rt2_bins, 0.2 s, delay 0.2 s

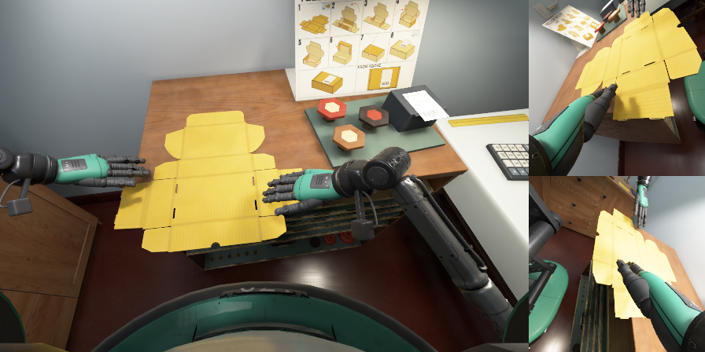R 311 -98 866, -2 -6 -100, 32 95 -7, 28, tips 55 104 74, 27 143 97, 6 150 105, -17 145 97, -39 121 87. L 374 388 842, 0 0 -100, -57 82 0, 22, tips 56 -104 75, 27 -142 99, 9 -140 114, -17 -144 98, -39 -119 90. Base. Head 0 54. Camera 96 0 1358, 53 0 -85, 0 -100 0

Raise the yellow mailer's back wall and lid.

0 110 145 117 133 126 129 177 128 128 128 128 128 128 128 129 126 128 128 128 128 128 128 155 130 115 112 116 131 178 128 128 128 128 128 128 128 128 128 128 128 128 128 128 128 128 128 128 128 128
